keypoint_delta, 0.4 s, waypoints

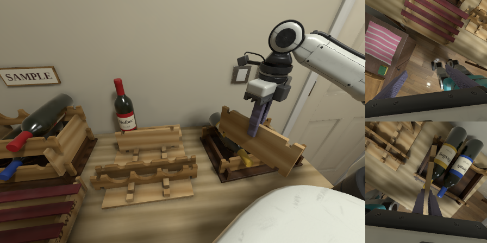R 221 295 380, 0 100 0, 82 0 58, 12. L -390 155 -110, 0 100 0, 73 0 68, 128. Base. Head -43 34. Camera 514, 0 56 83, 100 0 0

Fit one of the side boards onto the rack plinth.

R623493555508501513495501486 L500500500500500500500500500 B500500500
